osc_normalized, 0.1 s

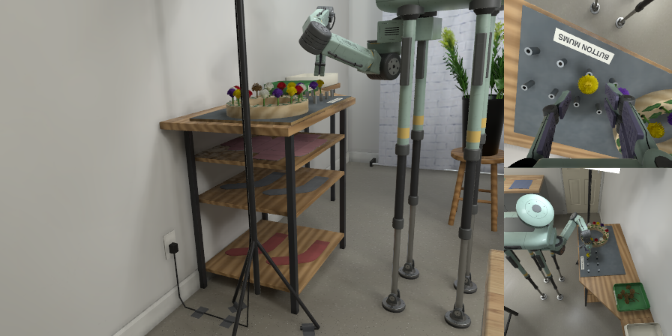R 523 -33 997, 10 4 -99, -41 91 0, 56. Base. Camera -256 1802 1130, 52 -81 -28, -85 -52 -6

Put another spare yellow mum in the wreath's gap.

[-0.001, 0.001, -0.056, 0.000, 0.000, 0.000, 0.06, 0.000, 0.000, 0.000]
